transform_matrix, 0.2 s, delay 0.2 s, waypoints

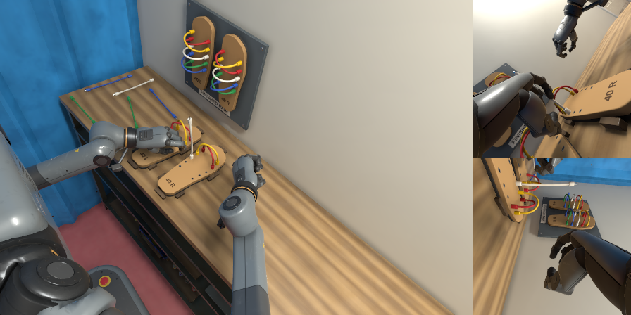R 623 -141 137, 87 -2 -50, 20 93 31, 8, tips 17 29 108, 25 64 109, 6 44 75, -13 40 67. L 508 101 71, 69 -16 -70, -54 53 -66, 15, tips 17 -24 108, 26 -68 109, 6 -44 75, -13 -40 67. Base. Camera 166 -424 779, 51 42 -75, 75 -65 15
right matrix: -0.460 0.197 0.866 0.623 0.363 0.932 -0.020 -0.141 -0.810 0.305 -0.500 0.137; gripper: 0.008; thumb: 0.017 0.029 0.108; index: 0.025 0.064 0.109; middle: 0.006 0.044 0.075; ring: -0.013 0.040 0.067
left matrix: -0.475 -0.541 0.694 0.508 -0.834 0.528 -0.160 0.101 -0.280 -0.655 -0.702 0.071; gripper: 0.015; thumb: 0.017 -0.024 0.108; index: 0.026 -0.068 0.109; middle: 0.006 -0.044 0.075; ring: -0.013 -0.040 0.067
base: 0.000 0.000 0.000

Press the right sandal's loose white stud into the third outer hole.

right matrix: -0.460 0.197 0.866 0.623 0.363 0.932 -0.020 -0.141 -0.811 0.305 -0.500 0.136; gripper: 0.009; thumb: 0.017 0.028 0.108; index: 0.025 0.065 0.109; ring: -0.013 0.040 0.066
left matrix: -0.361 -0.713 0.600 0.511 -0.893 0.079 -0.443 0.112 0.269 -0.696 -0.666 0.086; thumb: 0.017 -0.025 0.108; middle: 0.006 -0.043 0.074
base: 0.000 0.000 -0.001
